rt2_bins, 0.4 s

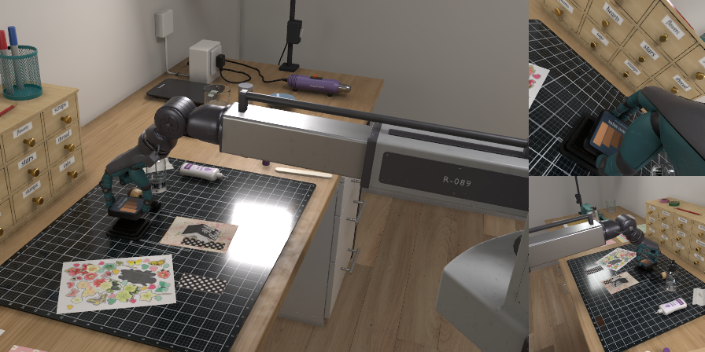R 606 622 59, 0 -1 -100, 68 73 -1, 62, tips 15 7 123, 24 83 123, 7 84 123, -8 28 64, -17 31 56. Camera -514 908 722, 78 -42 -46, -46 -89 4

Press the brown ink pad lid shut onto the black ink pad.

0 128 130 128 129 128 130 127 128 128 128 128 128 128 128 128 128 128 128 128 128 128 128
